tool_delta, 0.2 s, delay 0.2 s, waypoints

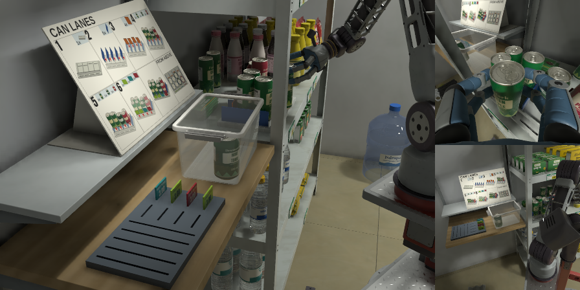R 215 436 1419, -87 36 -34, -36 0 93, 49, tips 18 -32 146, 18 32 146, -18 32 146, -18 -32 146. Base. Camera 600, 0 44 90, 100 1 0

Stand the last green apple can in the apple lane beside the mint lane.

R507521524500500500485t500524493i500466488m500466488r500533488 B500500500
